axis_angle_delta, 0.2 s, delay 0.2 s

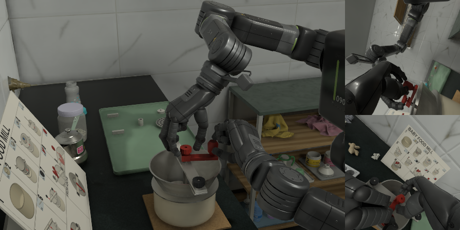R 518 20 174, 0 -1 -100, 100 8 0, 34, tips 15 22 124, 24 71 125, 6 71 125, -10 40 65, -22 40 57. L 451 45 184, 41 -80 -44, 39 59 -71, 14, tips 15 -33 124, 23 -61 125, 6 -61 125, -10 -40 65, -21 -39 59. Base. Camera 739 738 589, -23 -88 -41, -97 26 -1

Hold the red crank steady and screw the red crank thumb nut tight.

right position: 0.0 -0.1 0.0; rotation: 0.02 0.00 1.00 45.7; gripper: 3.4; thumb: 0.0 0.0 0.0; index: 0.0 -0.1 0.0; middle: 0.0 -0.1 0.0; ring: 0.0 0.0 0.1; little: 0.0 0.0 0.2
left position: 0.0 0.0 0.0; gripper: 1.4; thumb: 0.0 0.0 0.0; index: 0.0 0.0 0.0; middle: 0.0 0.0 0.0; ring: 0.0 0.0 0.0; little: 0.0 0.0 0.1
base: 0.0 0.0 0.0
